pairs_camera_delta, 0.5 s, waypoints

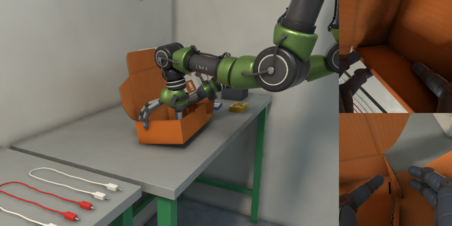R 58 -38 1223, -73 43 53, 48 -22 85, 38, tips 0 -27 145, 12 28 146, -12 28 147. L -39 49 1010, -46 83 30, 88 47 4, 67, tips 0 37 146, 12 -60 144, -12 -35 147. Base. Camera 387, -1 -96 -28

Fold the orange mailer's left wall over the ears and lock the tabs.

R: position x=+2 y=-9 z=-1 rotation rx=+0.2 ry=-0.4 rz=+0.7 grip=+15 thumb thumb_x=+0 thumb_y=-8 thumb_z=+0 index index_x=+0 index_y=+6 index_z=+0 middle middle_x=+0 middle_y=+7 middle_z=-1 | L: position x=+1 y=+14 z=+1 rotation rx=-1.1 ry=+1.0 rz=-3.3 grip=-18 thumb thumb_x=+0 thumb_y=+0 thumb_z=+0 index index_x=+0 index_y=+55 index_z=-3 middle middle_x=+0 middle_y=-1 middle_z=+0 | base forward=+0 left=+0 turn_left=+0.0
